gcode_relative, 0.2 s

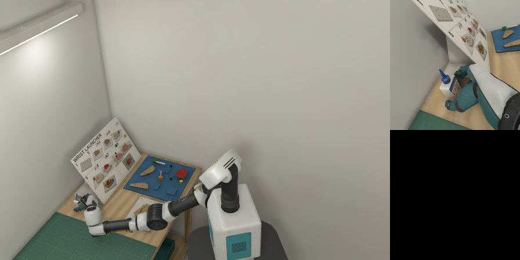R 683 -479 30, 70 -42 -57, -51 -86 0, 59, tips 15 9 124, 24 84 125, 6 84 126, -10 40 66, -21 39 60. Base. Camera 303 868 1450, -13 -79 -59, -99 16 1

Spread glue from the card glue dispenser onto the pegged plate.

G91 G1 X1.9 Y-0.7 Z-1.1 A0.0 B0.0 C0.0 S49.3
M100 (thumb) 0.0 2.6 0.0
M100 (index) 0.0 -2.6 0.0
M100 (middle) 0.0 -2.5 0.0
